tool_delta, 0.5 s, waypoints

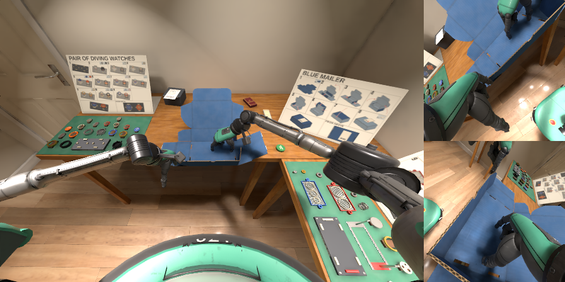R 50 551 427, 3 100 1, -100 3 6, 52, tips 15 1 124, 15 93 125, 6 44 74, -10 40 66, -21 39 59. L -165 506 276, -4 97 -25, -15 -25 -96, 70, tips 15 12 123, 16 -103 124, 6 -43 74, -10 -40 66, -21 -39 59. Base. Head 0 48. Camera 1449, 0 75 66, 100 0 0

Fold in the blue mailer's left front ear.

R500497508503500501499t500500500i500499500m500500500r500500500l500500500 L551451481500500500501t500500500i499496498m500500500r500500500l501500500 B500500500
